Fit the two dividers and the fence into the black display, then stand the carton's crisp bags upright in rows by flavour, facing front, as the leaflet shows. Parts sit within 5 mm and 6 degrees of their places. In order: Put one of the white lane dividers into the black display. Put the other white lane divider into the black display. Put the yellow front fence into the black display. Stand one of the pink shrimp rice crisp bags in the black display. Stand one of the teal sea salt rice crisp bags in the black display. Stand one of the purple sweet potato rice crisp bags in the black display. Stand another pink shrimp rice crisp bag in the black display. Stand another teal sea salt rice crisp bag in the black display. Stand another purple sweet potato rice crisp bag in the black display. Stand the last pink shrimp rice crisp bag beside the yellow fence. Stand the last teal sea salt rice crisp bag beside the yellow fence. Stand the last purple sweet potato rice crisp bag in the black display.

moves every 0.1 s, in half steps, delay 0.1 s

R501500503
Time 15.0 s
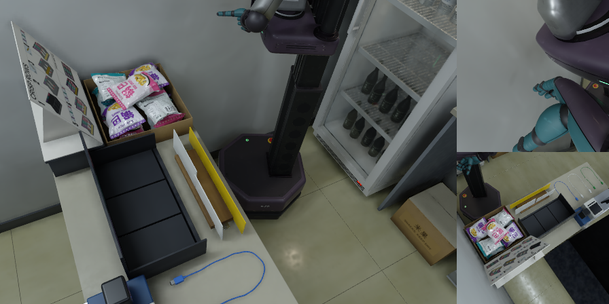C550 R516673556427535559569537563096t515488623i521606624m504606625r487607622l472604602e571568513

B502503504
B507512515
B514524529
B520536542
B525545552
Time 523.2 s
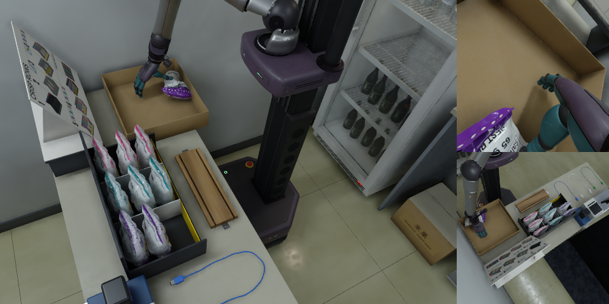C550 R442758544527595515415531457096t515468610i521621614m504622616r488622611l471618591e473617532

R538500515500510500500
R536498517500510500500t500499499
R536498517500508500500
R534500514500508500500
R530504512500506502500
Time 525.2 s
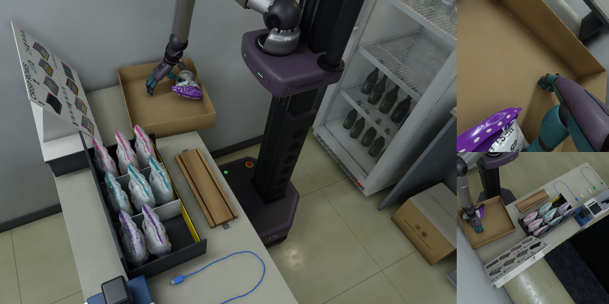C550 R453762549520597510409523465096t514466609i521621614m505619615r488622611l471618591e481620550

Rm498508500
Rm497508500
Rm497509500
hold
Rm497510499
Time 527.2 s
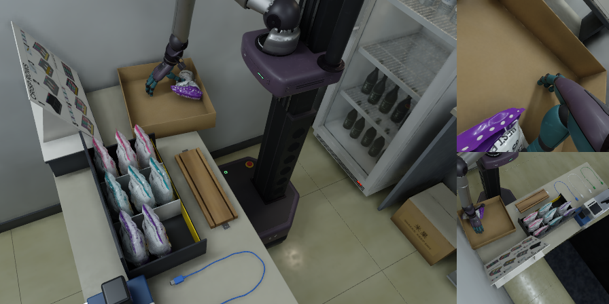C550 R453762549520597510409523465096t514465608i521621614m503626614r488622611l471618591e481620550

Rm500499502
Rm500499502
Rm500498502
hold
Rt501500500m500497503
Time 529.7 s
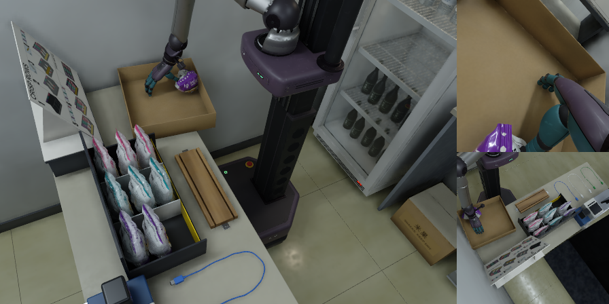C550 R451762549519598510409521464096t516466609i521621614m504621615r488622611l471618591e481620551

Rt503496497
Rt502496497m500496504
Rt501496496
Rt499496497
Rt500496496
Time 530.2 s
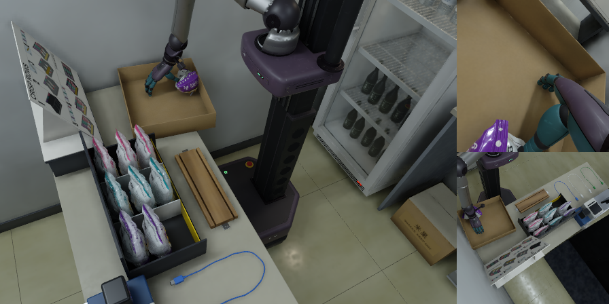C550 R451762549519598510409521464096t516464607i521621614m504621615r488622611l471618591e481620551

Rt498496496
hold
R514518499t499496496
R507518495502498490500
R499518492t500497497
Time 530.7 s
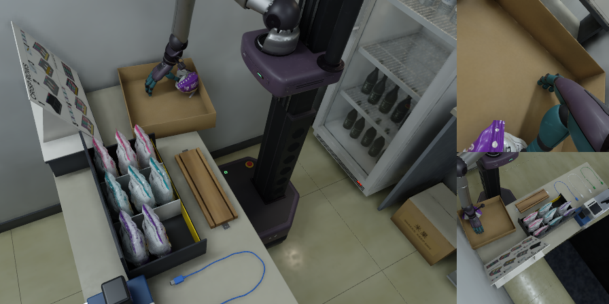C550 R451762549519598510409521464096t512463606i521621614m504621615r488622611l471618591e481620551

R492518488502496490500t497497496m500497503
R488518486504494491500t498496496
R485518483504494491500t500497496m500503502
R483518481502494490500t503499499m499507501
R481518480502494490500t504499499m499512500
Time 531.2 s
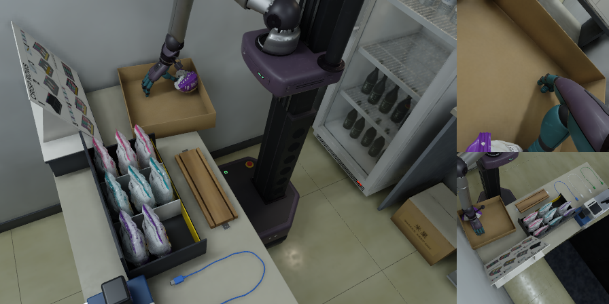C550 R448762549518598511410521461096t509463605i521621614m504611618r488622611l471618591e481621550

R480518478502494490500t504499499m499518498
R480518478502494490500m500522497
R480518478501494492500m500525495
R487518481m500528493
Rm500530491
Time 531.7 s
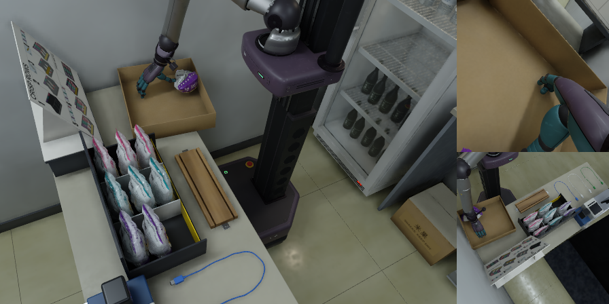C550 R442762546518598511412521458096t513463605i521621614m504610618r488622611l471618591e478622547

Rm500525492
Rt501504505m500515494
Rt502507508
Rt501508508m500491504
Rt501506505i501500500m500486506
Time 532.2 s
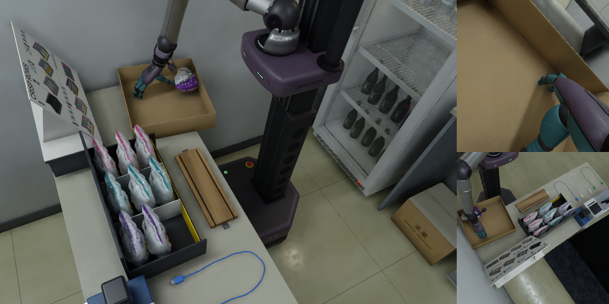C550 R441763545518598511412521457096t514467610i520622614m504638609r488622611l471618591e478622546

Rm500486506
Ri502500500m500487505
Rm500486505
Rm501485506
Ri502501500m501485506
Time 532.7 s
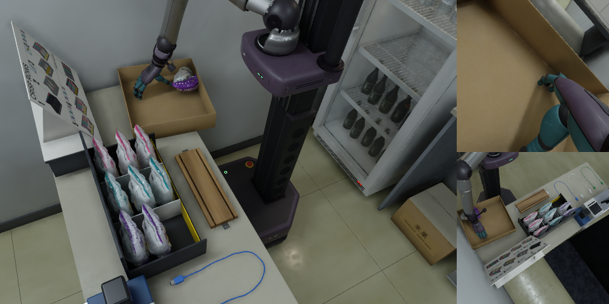C550 R441763545518598511412521457096t515472614i521621614m504628612r488622611l471618591e477623545

Rm501485506
Rm500485507
Rm500485507
R514512501504500491500m500485507
Ri499500500m501485507
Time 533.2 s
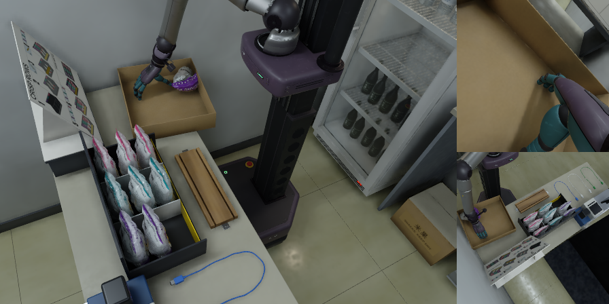C550 R440763544518598511412521457096t515472614i522622614m504624613r488622611l471618591e477622545

hold
R516514501m501484507
hold
Rm500484507
hold
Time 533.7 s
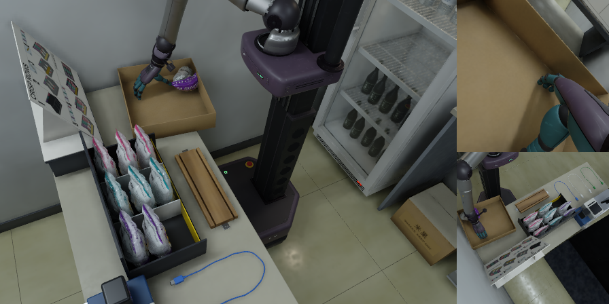C550 R440763544518598511412521457096t515472614i521622614m504623614r488622611l471618591e477622545

Rm500484507
hold
hold
hold
hold
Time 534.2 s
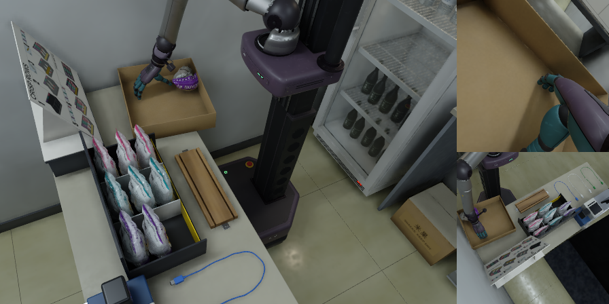C550 R440762544517598511412520456096t515472614i521622614m504622616r488622611l471618591e477622545

hold
hold
hold
hold
hold
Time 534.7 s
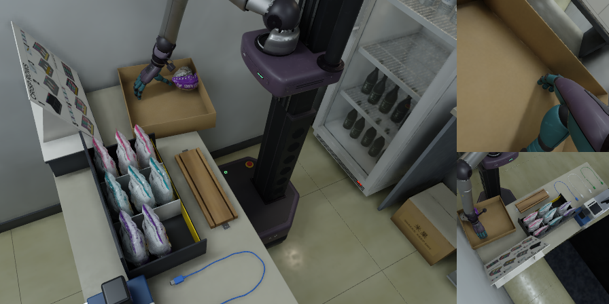C550 R440762544517598511412520456096t515472614i521622614m504622616r488622611l471618591e478622545

hold
hold
hold
Rm500486505
hold
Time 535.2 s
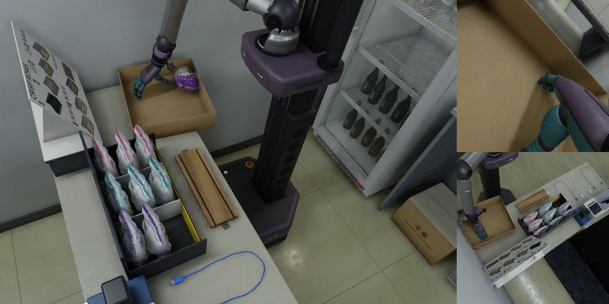C550 R440762544517598511412520456096t515472614i521622614m504621616r488622611l471618591e478622545

hold
hold
Rm500487505
hold
hold
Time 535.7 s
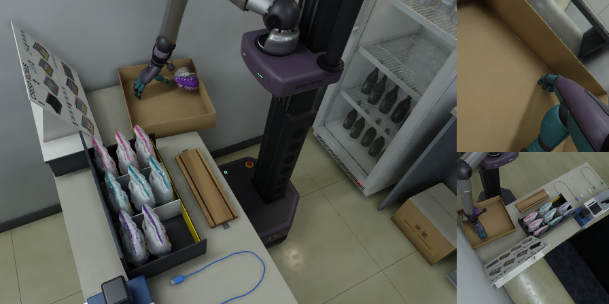C550 R440763544517598511412520456096t515472614i521622614m504621616r488622611l471618591e477622545

hold
hold
Rm500488505
hold
hold
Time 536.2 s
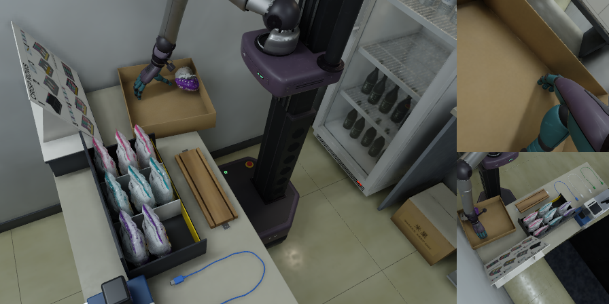C550 R440763544517598511412520456096t515472614i521622614m504621616r488622611l471618591e477622545

hold
hold
R518508501
R516498501
R507494495m500488505e485492469
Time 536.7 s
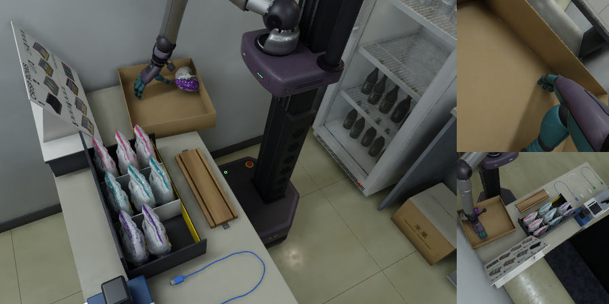C550 R440762545518598511412521457096t515472614i521622614m504621616r488622611l471618591e477622545

R492490488m500491504e481494460
R473492481m500496502
R460494474m500501500
R450496471m500507497
R448496470m500510496
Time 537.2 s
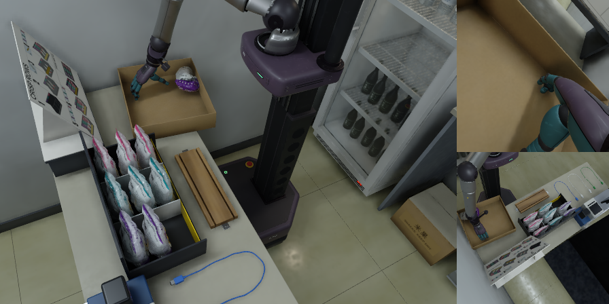C550 R437761542521597512413525457096t515472614i521622614m504611620r488622611l471618591e474621538

R454498473m500508496
R463498479
R469498482m500502498
R470498484m500502499
R472498485
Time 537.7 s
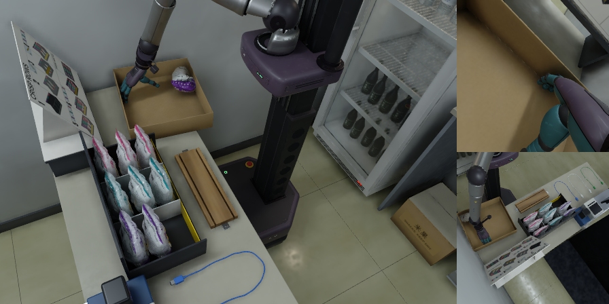C550 R427761537522597512413525457096t515472614i521622614m504621616r488622611l471618591e470624527

R472498485
R475498483
R476498485
R483490491
R491480494
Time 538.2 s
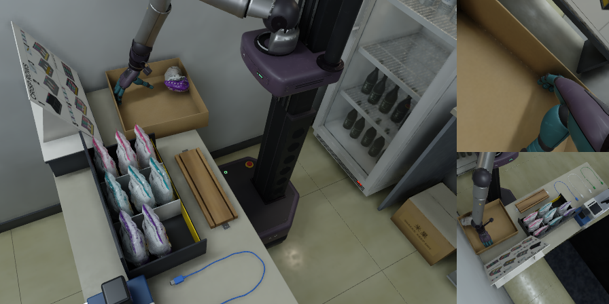C550 R421761534522597512413525457096t515472614i521622614m504622615r488622611l471618591e468626521

R508462503e507466505
R523448510500500502500t500502501i500499500m500499500r500498502l501498502
R534434516499500504500t500507504i500495503m500497501
R540426517499500506500t500516507i499491504m500495502r500494505l501495505
R543416520499500508500t500503502i500496503m500496503
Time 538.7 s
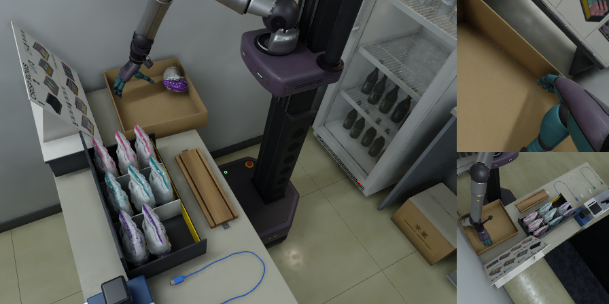C550 R423751535520597512413524457096t515476616i521619616m504620616r488620613l472617593e470618522

R549408523498500512500t500503503i500492506m500491507r500490506l500491507
R558408529497500516500t500502502i500493505m500490507r500488506l500489508e567406567
R565414532497502518500t500505503i500489506m500489506r500488505l500490507e576412575
R578436543499502516500t500507503i500487504m500488503r500489502l500490506e575432577
R586460550499500514500t500510504i500489503m500489502r500487501l500491505e567454569
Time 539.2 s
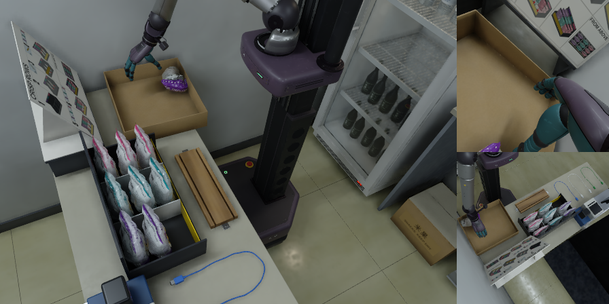C550 R434732541510599511411514457096t515484621i521607623m504608624r488605621l472604603e482598534

R595484556498500510500t500509503m500489501r500489500l500491504e556476563
R597498558498500510500t500510501i500489500m500487500r500491500l500491504
R599504561498500510500t500507500i500488500m500488500l500492503
R599506561498500510500t500511500i500489500m500488500r500490500l500490502
R597506560498500510500t500512500i500489500m500489500r500489500l500494501
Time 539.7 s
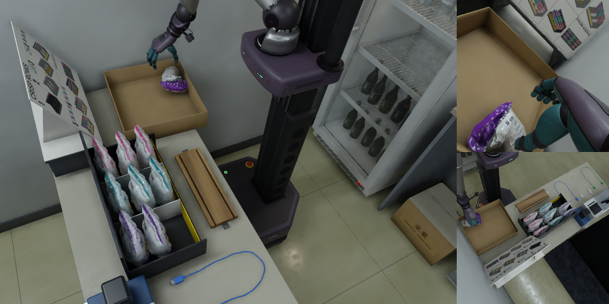C550 R454730553502599510410506457076t515498624i521588625m504589625r488591621l472590609e494592548

R595506558499500508500t500513500i500490500m500491500r500488500l500495500
R582506550499500508500t500511500i500496500m500495500r500495500l500497500
R564504538t500506500i500499500m500499500r500496500l500495500
R538502523t501509499i500494499m500496499l500496500
R519500509t500503500i500497500m500497500
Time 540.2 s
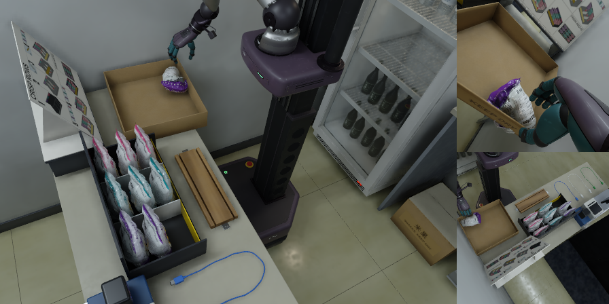C550 R471731564496600509409500458051t515513624i521579625m504579625r488578622l473581610e502593558

Rt500506500i500497500m500498500
R502500498t501518497i500491499m500495499
Rt499500500i500501500m500501500
Rt500496500i500502500m500501500
hold
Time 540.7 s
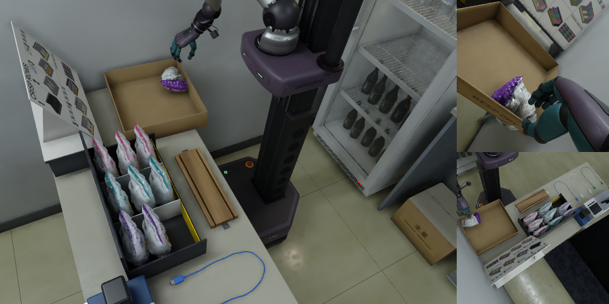C550 R472731565496600509409500457034t515525623i521572625m504575625r488577622l473579610e503593559

hold
hold
hold
hold
hold
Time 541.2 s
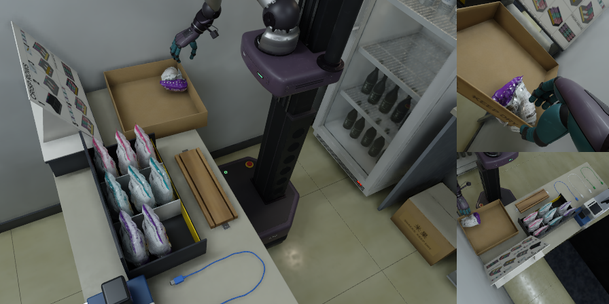C550 R472731565496600509409500458044t515518624i521576625m504576625r488577622l473579610e503593559

hold
hold
hold
hold
hold
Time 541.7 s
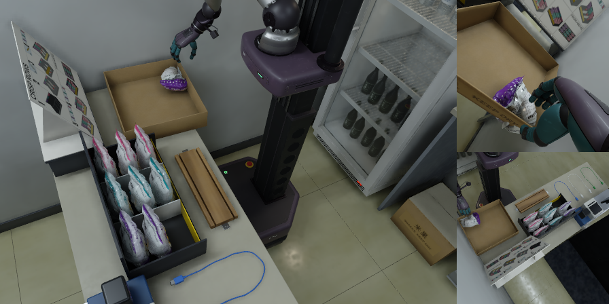C550 R472731565496600509409500458044t515518624i521576625m504576625r488577622l473579610e503593559

hold
hold
hold
hold
hold
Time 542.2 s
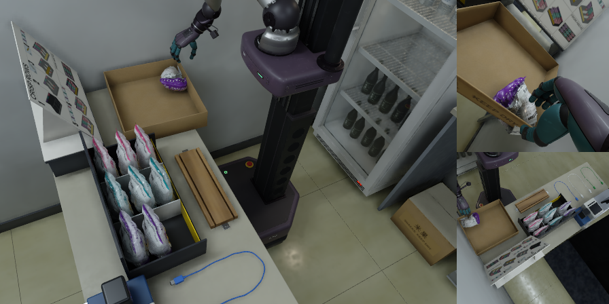C550 R472731565496600509409500458044t515518624i521576625m504576625r488577622l473579610e503593559

hold
hold
hold
hold
hold
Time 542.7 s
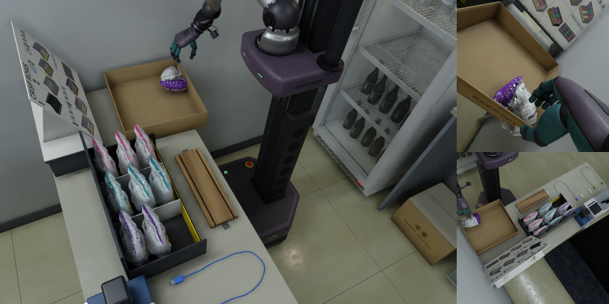C550 R472731565496600509409500458044t515518624i521576625m504576625r488577622l473579610e503593559

hold
hold
hold
hold
hold
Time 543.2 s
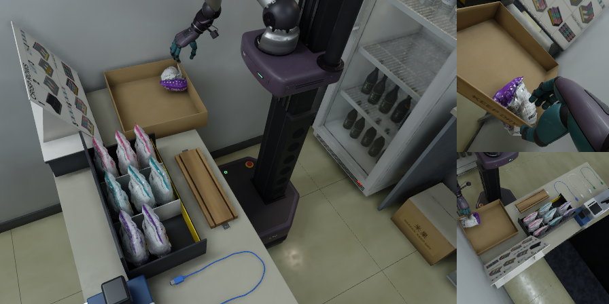C550 R472731565496600509409500458044t515518624i521576625m504576625r488577622l473579610e503593559

hold
hold
hold
hold
hold
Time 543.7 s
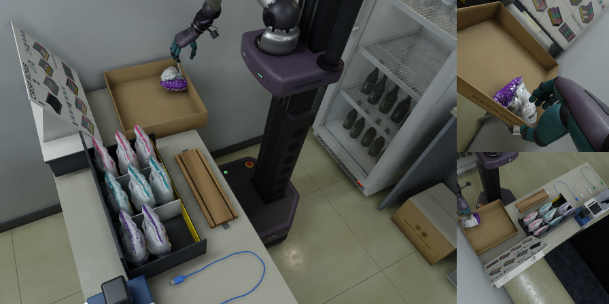C550 R472731565496600509409500458044t515518624i521576625m504576625r488577622l473579610e503593559

hold
hold
hold
hold
hold
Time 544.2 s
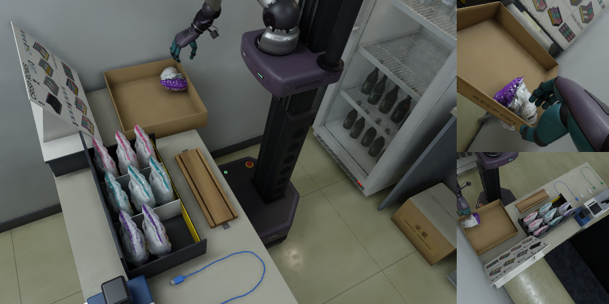C550 R472731565496600509409500458044t515518624i521576625m504576625r488577622l473579610e503593559

hold
hold
hold
hold
hold
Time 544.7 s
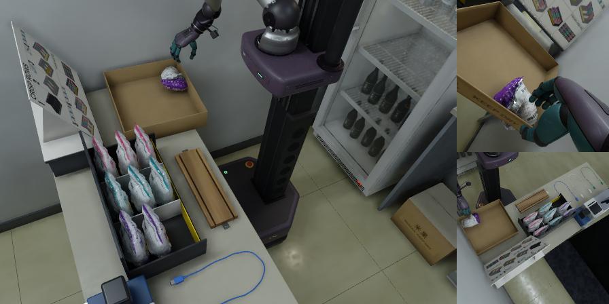C550 R472731565496600509409500458044t515518624i521576625m504576625r488577622l473579610e503593559

hold
hold
hold
R498518502t500503500i500499500r500496500l500496500
R491538504498502500500t501512499i500494500m500497500r500494500l500494500e492538523
R486554508496502499500t500504500i500495500m500496500l500496500
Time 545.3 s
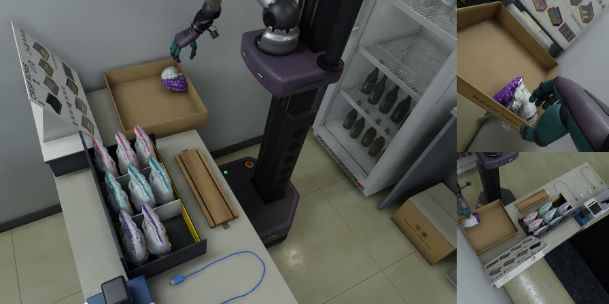C550 R472732565496600509409500458043t515518624i521576625m504576625r488577622l473579610e503594559

R486556508494502499500t500503500i500496500m500496500r500495500l500496500
R491554506496502499500t499501501i500496500m500496500r500496500l500496500
R495548503i500496500m500496500r500496500
R500542500i500496500m500496500l500496500
R502536498t500502500m500496500
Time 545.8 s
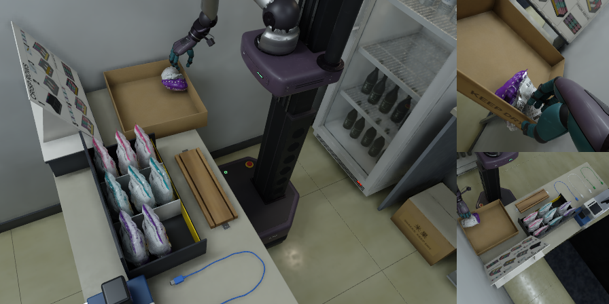C550 R469743567497600506409500459030t515525624i521568625m504571625r488569622l473571610e500605564

R502524498t501509498i500496499m500498500
Rt500501500i500499500m500498500
Rt500509498i500496499r500495500l500495500
Rt499501501i500498501m500496501
Rt500502501i500497501r500495500l500494500
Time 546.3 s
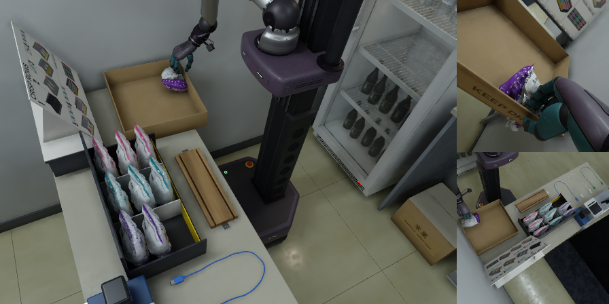C550 R469748567497600506409500459021t515530624i521565625m504567625r488567622l473568610e499610566

Rt500501501i500497500m500495500r500495500l500494500
Rt500503500i500493499m500494499r500495500l500494500
Rt500505500i500493500m500494500r500495500l500494500
Rt500500499i500495500m500495500r500495500l500494500
Rt500499500i500495500m500495500r500495500l500494500
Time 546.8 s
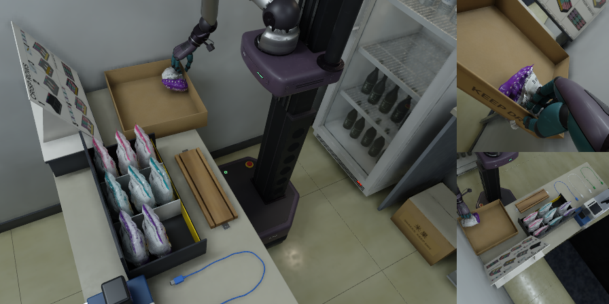C550 R469748567497600506409500459010t515534625i521559625m504559625r488558622l473558610e499610566

Ri500494500m500494500r500495500l500494500
Ri500494500m500495500r500496500l500498499
Rt500505499i500497499m500499499
Rt502519494i499491496m500496498
Rt500506500i500499500m500498500
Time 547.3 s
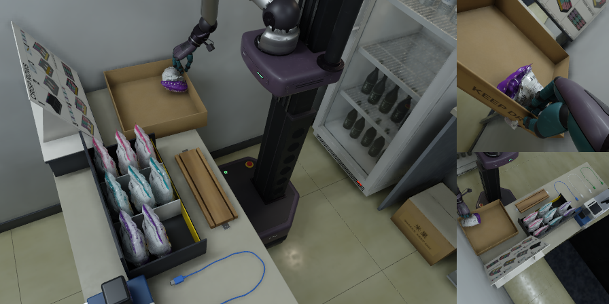C550 R469748567497600506409500459004t515533624i521552626m504552625r488552622l473552609e499610566

Rt501507498i500495498m500498499r500498499l500496500
Rt502519492i499487494m500495497r500496498
Rt504531484i498481490m501491495r501495497
Rt504532484r501495498
Ri498481491
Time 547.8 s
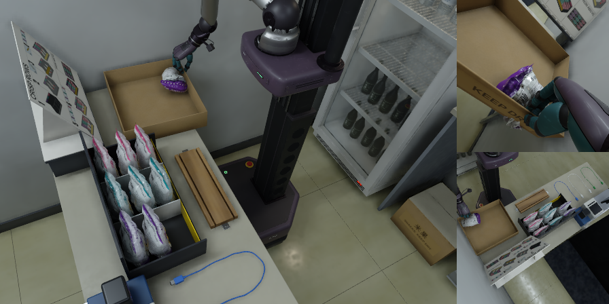C550 R469748567497600506409500459000t515537624i521550625m504551624r487551621l473549609e499610566

Rr500496498
hold
Rr501495498
hold
hold
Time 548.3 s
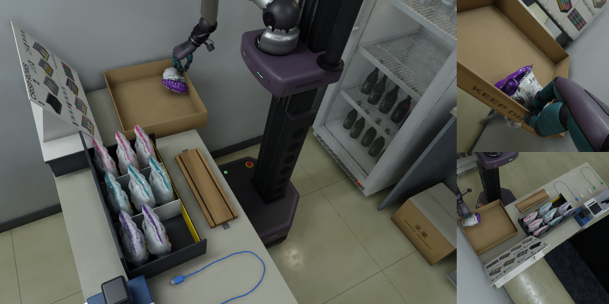C550 R469748567497600506409499459000t515537624i521550625m505551625r487551621l473548609e499610566

hold
R497500495
R493500493
R488500490
R488502488
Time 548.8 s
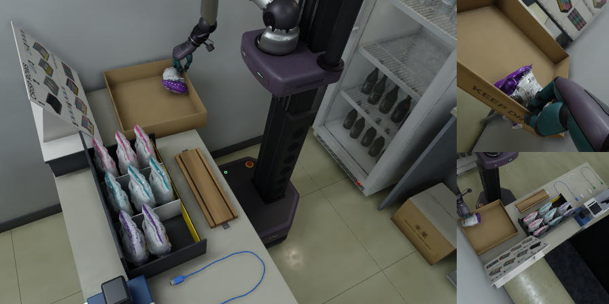C550 R469748566497600506409499459000t515537624i521550625m505551625r488550622l473548609e498610566

R488502488500500500500
R488502488
R488502488500498500500
R488504488
R488504488
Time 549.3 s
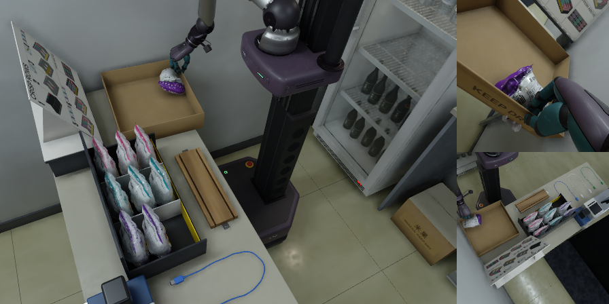C550 R466748564497600506409500459000t515537624i521550625m505550624r488550621l473548609e497610565

R486504487
R486504487
R486506487
R479506484500498502500t504534483i498484492r500498499
R479508482
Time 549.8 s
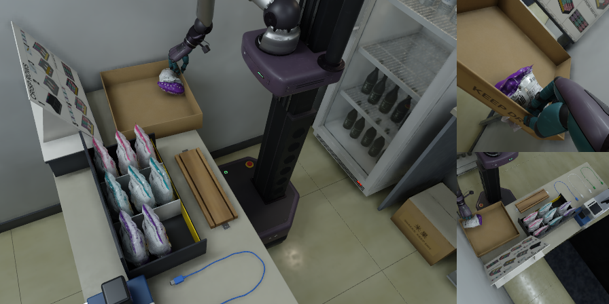C550 R465749563497600507409500458000t515534624i521547624m505548623r488548620l473548609e496610564

R486506485500498500500
R488508488
R486508487
R486508487
R486510485500498500500t504533484i498482491m499493496r500497499
